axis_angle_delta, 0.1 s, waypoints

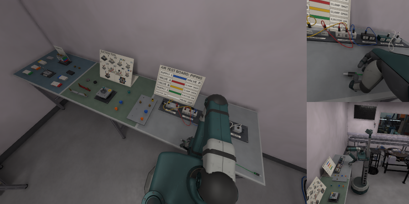R 339 35 881, 26 42 -87, 83 -56 -2, 13, tips 17 27 107, 17 67 108, 6 43 74. Base. Head 18 55. Camera 9 196 1799, 55 18 -82, 31 -95 0

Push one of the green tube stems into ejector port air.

position: 0.4 0.8 -2.0; rotation: 0.03 -0.05 1.00 1.2; gripper: 1.4; thumb: 0.0 0.1 0.0; index: 0.0 0.0 0.0; middle: 0.0 0.0 -0.1
base: 0.0 0.0 0.0
head: 0.1 -0.2
